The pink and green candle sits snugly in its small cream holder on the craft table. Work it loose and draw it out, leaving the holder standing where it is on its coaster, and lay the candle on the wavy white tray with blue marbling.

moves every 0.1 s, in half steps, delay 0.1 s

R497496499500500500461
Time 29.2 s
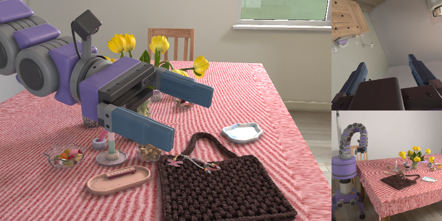C521 R511542340587516453550482585094e414495389

R494500506504502502500
R488504515509504503500
R478510529518508505500
R467516545526512507500
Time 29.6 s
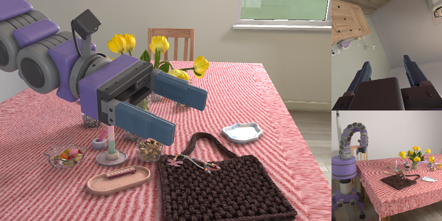C521 R509543342585520452552478583069e413493388

R457524563536518512500e502436477
R451532579544522517500e503438479
R444536591550524518500e508446483
R441540600554524520500e518454479
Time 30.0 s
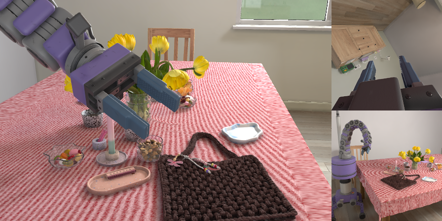C521 R502548355577539450563465569055e413480385

R441540605555526519500e526464478
R443542603555526519500
R445540607555526519500
R446540608555526519500
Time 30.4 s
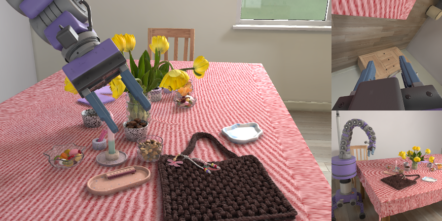C521 R488559381558572461581453534055e417472381

R450538611555528519500
R450540611555528519500
R451538612557526518500
R452538614557526518500
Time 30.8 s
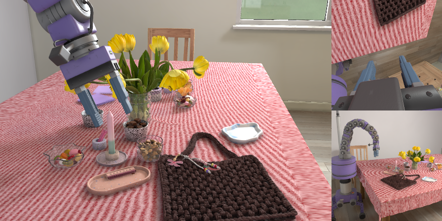C521 R476568405540591485591460498055e423472380

R454538617554526517500
R457538618551524517500
R459538617547522515500
R459538614544520512500
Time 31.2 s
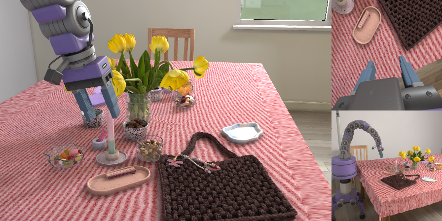C521 R468576428528595512593476471055e428476382

R462540615535516511500
R464538614529512508500
R466538610522508505500
R467540604517506504500
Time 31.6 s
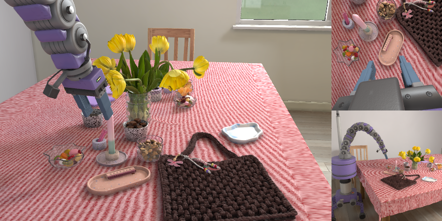C521 R458585457522591535589495455055e428485394

R473536591511504502500
R478528576
R484520556
R489512538503500498500
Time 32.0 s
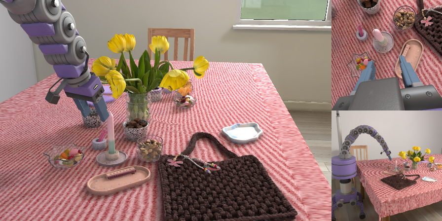C521 R452593476521590539588500453055e425494410

R494508520
hold
hold
hold
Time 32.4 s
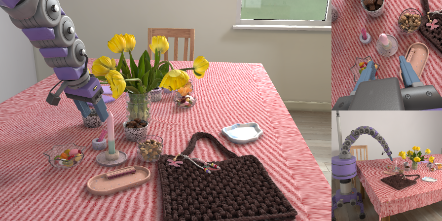C521 R452595480521589540588500453055e423497414

hold
R499496498
R499494498
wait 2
R499498498500500500485
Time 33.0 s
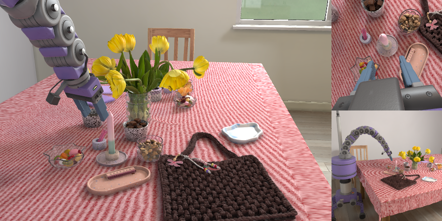C521 R452595480521589540588500453055e423497414

R503502505502500499500
R507510515503500498500
R513522525505500497500
R519530533508500495500
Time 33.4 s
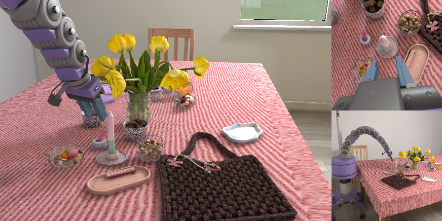C521 R452596481522588541588500453040e423499415

R521534536508500495500
R521532536509500496500
R520522535509502496500
R516518525507502496500
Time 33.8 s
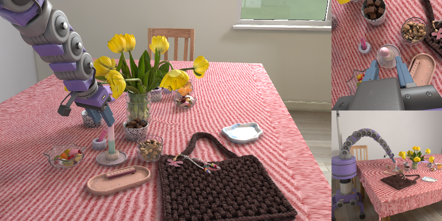C521 R457603490524585546589500453040e425507421

R510516520
R510512515503500498500
R505504508
hold
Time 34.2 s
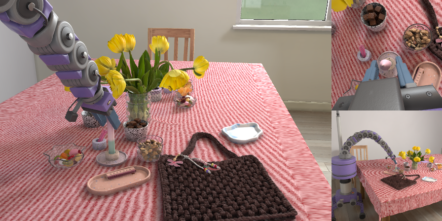C521 R460608495526583549588500453040e426513425

hold
hold
R500496504500500500492
R500496507500500500477
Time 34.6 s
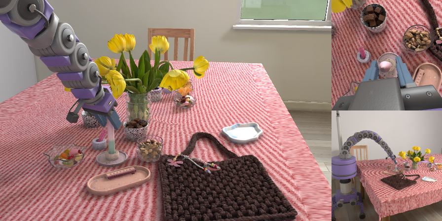C521 R460608495526583549588500453040e426514425

hold
hold
hold
hold
R499496498500504500492
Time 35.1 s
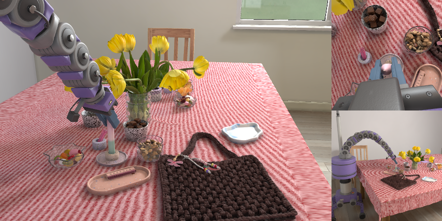C521 R460608496526583549588500453022e426514426

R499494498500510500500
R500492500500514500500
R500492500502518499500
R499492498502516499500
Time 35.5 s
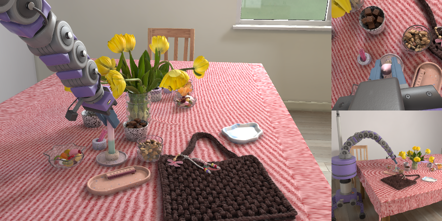C521 R460607496529583547585500447022e424513427

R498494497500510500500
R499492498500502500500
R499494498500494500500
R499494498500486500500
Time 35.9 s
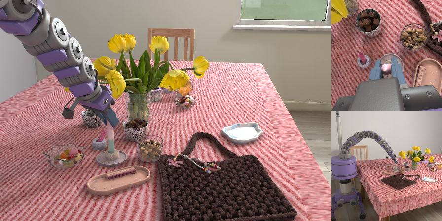C521 R460607496533583545580500441022e420513429

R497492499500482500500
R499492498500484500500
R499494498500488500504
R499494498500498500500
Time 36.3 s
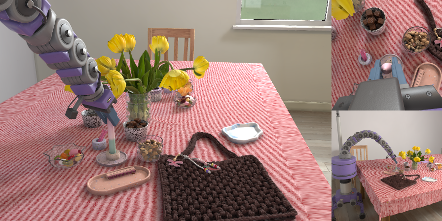C521 R460606496528583548587500450024e425512426

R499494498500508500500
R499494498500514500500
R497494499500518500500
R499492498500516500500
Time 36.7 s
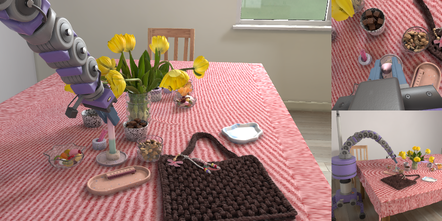C521 R460605496529583547585500447023e424512427

R499492498502510499505
R499492498502502499500
R499494498500492500500
R500492500500486500506
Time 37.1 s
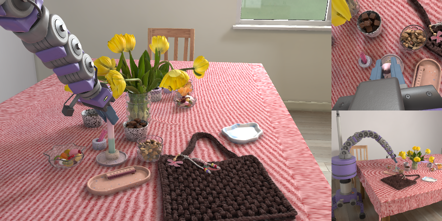C521 R460604496533583545581500441019e420511429

R499492498500482500500
R499494498500484500500
R499494498500488500500
hold
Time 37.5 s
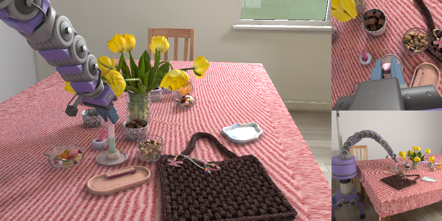C521 R460604496528583548587500451019e425511425

R498492497
R496490498
R499488498
R499484498
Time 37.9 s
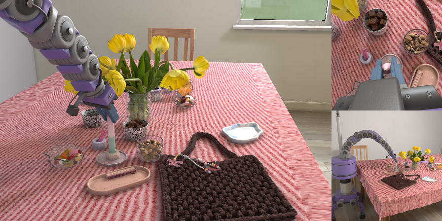C521 R460603496526583549588500453019e426511424

R497482499
R497486499
hold
hold
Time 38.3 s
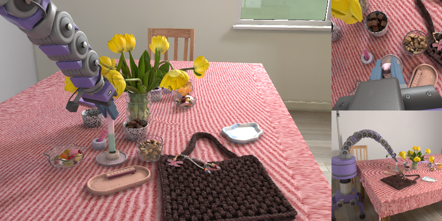C521 R460600496526583549588500453019e425509424

R499484498
R499466498
R498448497
R498440497
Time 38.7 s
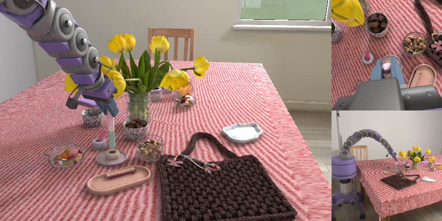C521 R460597497526583549588500453019e425507423

R499448498
R498462501
R499478498
hold
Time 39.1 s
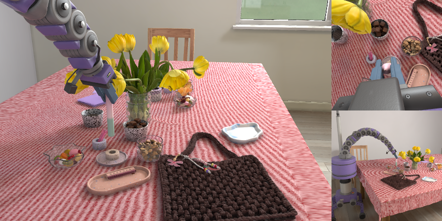C521 R460587496526583549588500453019e424501420

hold
hold
hold
B501495500
R499496498 B503487500
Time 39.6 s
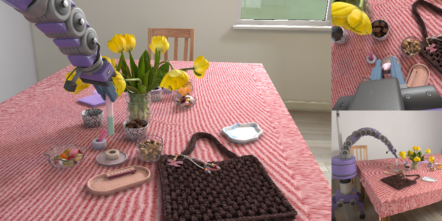C521 R460586496526583549588500453019e424500420

B504478500
B506469500
B508461500
B509454500
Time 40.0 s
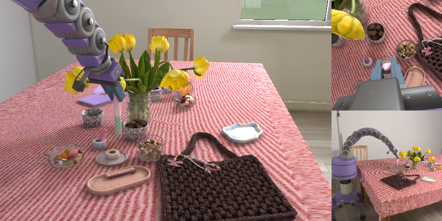C521 R468586496527583549588499453019e433500419

B510448500
B512443500
B513439500
B513436500
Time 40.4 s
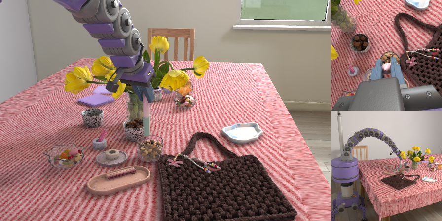C521 R491586494527583549588500453019e456500418

B513433500
B514432501
B514433501
B513435500
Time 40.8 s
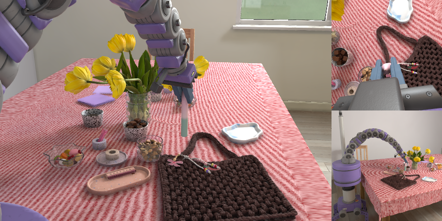C521 R517586493527583549588500453019e485500416

B512439500
B511443500
B511448500
B510454500
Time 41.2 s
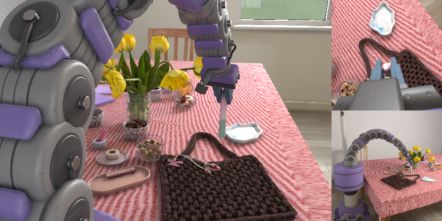C521 R549586491526583549588500453019e513500414

B508461500
B506469500
B504478500
B502487500
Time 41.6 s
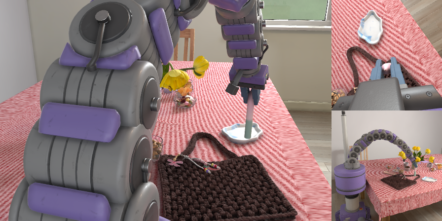C521 R566586490526583549588500453019e530500414

hold
hold
hold
hold
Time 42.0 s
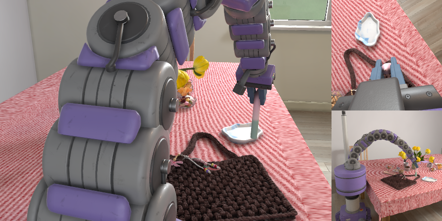C521 R570586489526583549588500453019e533500413

hold
hold
hold
hold
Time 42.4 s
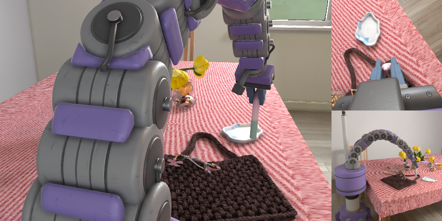C521 R570586489526583549588500453019e534500413

hold
R499498503498492494500
R498498508497484488500
R498500516494474483500
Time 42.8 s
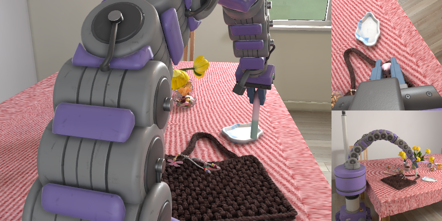C521 R570586490527583549589498455019e534500413

R498502523491464475500
R498506530489452464500
R497510535486442457500
R499514539484438453500
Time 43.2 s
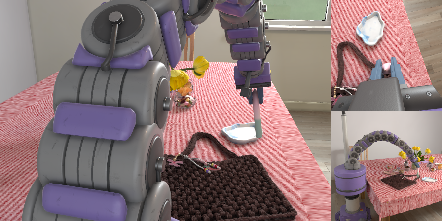C521 R570587494528581551595482476019e532503417

R497516540481438453500
R495516541481438453500
R495516541482438450500
R499520539481438448500
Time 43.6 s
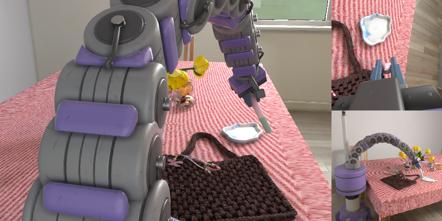C521 R569591504532577555579446529019e530510423

R499522539478440448500
R498524537478442448500
R497528535478442448500
R498530534478442448500
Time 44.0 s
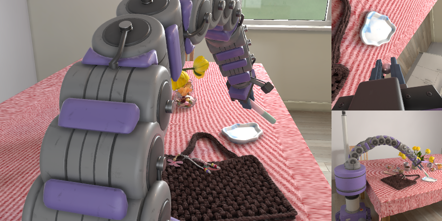C521 R569597513536573558531432566019e527518430

R498528534477444446500
R499530532476444444500
R500532529476446444500
R500534526474448445500
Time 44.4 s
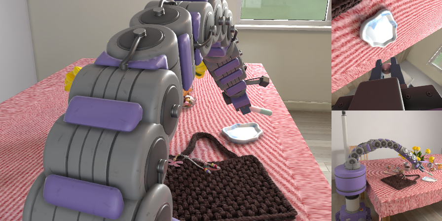C521 R568604521540568562472444578019e525529436

R500540526473448444500
R501548528474450445500
R500556526476456449500
R499564520484470465500
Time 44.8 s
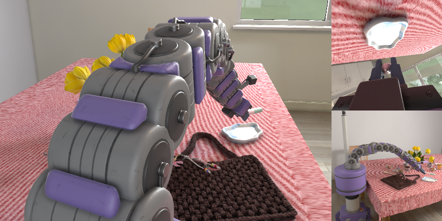C521 R568613528542563565427481566019e525542439

R500558514494486483500
R500550504497496492500
R501530502
R501516497
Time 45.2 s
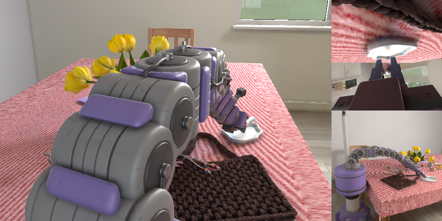C521 R568627532544561566417501555019e526557441

hold
hold
hold
hold
hold
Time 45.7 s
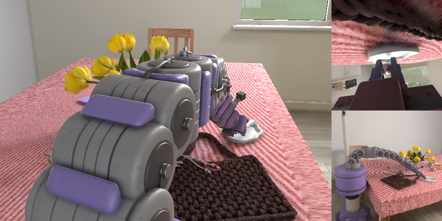C521 R568629532544560566417500555019e526560441

R497496495
R498494494
R498494494
hold
hold
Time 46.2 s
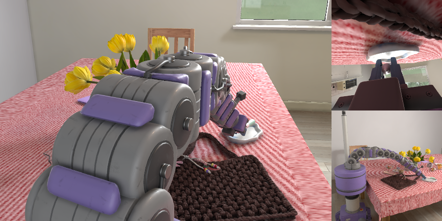C521 R568629532544560566417500555019e526559441

hold
R498500497500498500500
R498504497
R497506495502496499500
R497504495
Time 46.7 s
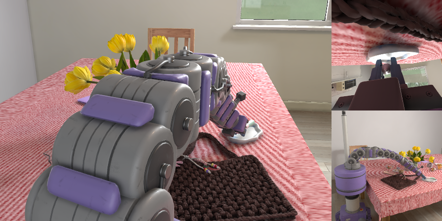C521 R568630532544561567416500555019e526560441

R500504496503498501500
R498506497
R500508496
R500506496
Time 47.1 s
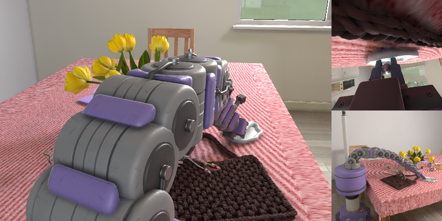C521 R568632532542560568415500553019e527562440

R498506497
R498506497
R498496497
R500496496
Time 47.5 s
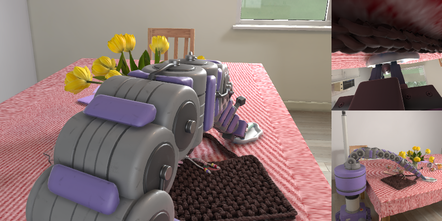C521 R568633532543559568415500553019e527564440

hold
hold
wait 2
R500496496500500500510
R500496496500500500509
